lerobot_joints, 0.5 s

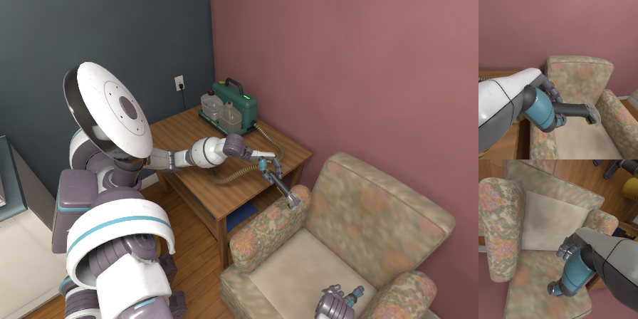R joints 60 83 -52 112 -102 33 38, 697 -458 848, 94 11 -31, -33 40 -86, 70, tips 21 13 153, 30 103 154, 6 104 154. L joints 55 33 -29 127 30 -77 79, 691 53 946, 17 -63 -76, -96 -28 1, 25, tips 22 -32 153, 30 -80 154, 6 -75 154. Torso joints 421. Base. Camera 198 -586 1797, 32 66 -68, 90 -43 0
{"right_j1.pos": 60.0, "right_j2.pos": 82.8, "right_j3.pos": -52.0, "right_j4.pos": 112.2, "right_j5.pos": -102.3, "right_j6.pos": 33.4, "right_j7.pos": 37.5, "right_grip.pos": 59, "right_thumb_x.pos": 21.2, "right_thumb_y.pos": 12.9, "right_thumb_z.pos": 153.0, "right_index_x.pos": 29.5, "right_index_y.pos": 102.9, "right_index_z.pos": 154.3, "right_middle_x.pos": 5.6, "right_middle_y.pos": 103.6, "right_middle_z.pos": 154.1, "left_j1.pos": 55.1, "left_j2.pos": 32.9, "left_j3.pos": -29.1, "left_j4.pos": 126.7, "left_j5.pos": 29.5, "left_j6.pos": -76.9, "left_j7.pos": 78.5, "left_grip.pos": 21, "left_thumb_x.pos": 21.9, "left_thumb_y.pos": -31.8, "left_thumb_z.pos": 152.8, "left_index_x.pos": 29.7, "left_index_y.pos": -79.5, "left_index_z.pos": 154.3, "left_middle_x.pos": 6.2, "left_middle_y.pos": -75.1, "left_middle_z.pos": 153.8, "t1.pos": 420.6, "forward.pos": 0.0, "left.pos": 0.0, "turn_left.pos": 0.0}

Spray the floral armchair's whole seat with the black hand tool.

{"right_j1.pos": 55.7, "right_j2.pos": 82.9, "right_j3.pos": -53.5, "right_j4.pos": 121.0, "right_j5.pos": -104.9, "right_j6.pos": 29.9, "right_j7.pos": 39.2, "right_grip.pos": 59, "right_thumb_x.pos": 21.2, "right_thumb_y.pos": 12.8, "right_thumb_z.pos": 153.0, "right_index_x.pos": 29.5, "right_index_y.pos": 102.5, "right_index_z.pos": 154.3, "right_middle_x.pos": 6.4, "right_middle_y.pos": 103.7, "right_middle_z.pos": 154.1, "left_j1.pos": 55.0, "left_j2.pos": 26.7, "left_j3.pos": -38.2, "left_j4.pos": 127.9, "left_j5.pos": 18.2, "left_j6.pos": -89.7, "left_j7.pos": 83.5, "left_grip.pos": 9, "left_thumb_x.pos": 26.4, "left_thumb_y.pos": -66.7, "left_thumb_z.pos": 140.7, "left_index_x.pos": 29.6, "left_index_y.pos": -56.6, "left_index_z.pos": 146.1, "left_middle_x.pos": 6.2, "left_middle_y.pos": -65.6, "left_middle_z.pos": 149.3, "t1.pos": 420.7, "forward.pos": -0.2, "left.pos": 0.2, "turn_left.pos": 0.0}
